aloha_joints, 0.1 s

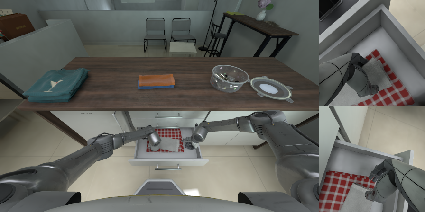R joints 51 45 -103 76 -109 34 -13, 485 -213 519, 27 63 -73, -28 -68 -68, 36, tips 14 25 134, 24 77 135, 6 77 135, -11 77 131. L joints 36 14 -72 57 -146 55 61, 515 49 460, 73 1 -68, 68 0 73, 36, tips 14 -25 134, 25 -77 135, 6 -77 135, -12 -77 131. Torso joints 683. Base. Head 0 49. Camera 134 -1 1379, 66 0 -75, 0 -100 0
[0.630, 0.244, -1.261, 0.991, -2.543, 0.967, 1.058, 0.35, 0.014, -0.025, 0.134, 0.025, -0.077, 0.135, 0.006, -0.077, 0.135, -0.012, -0.077, 0.131, 0.886, 0.782, -1.797, 1.330, -1.898, 0.591, -0.232, 0.35, 0.014, 0.025, 0.134, 0.024, 0.077, 0.135, 0.006, 0.077, 0.135, -0.011, 0.077, 0.131, 0.683, 0.000, 0.000, 0.000, 0.001, 0.849]

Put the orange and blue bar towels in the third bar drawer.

[0.623, 0.271, -1.264, 1.019, -2.536, 0.970, 1.057, 0.35, 0.014, -0.024, 0.134, 0.025, -0.077, 0.135, 0.006, -0.077, 0.135, -0.012, -0.077, 0.131, 0.888, 0.812, -1.789, 1.371, -1.894, 0.575, -0.238, 0.34, 0.014, 0.024, 0.134, 0.025, 0.077, 0.135, 0.007, 0.077, 0.135, -0.011, 0.077, 0.132, 0.683, 0.000, 0.000, 0.000, 0.002, 0.849]
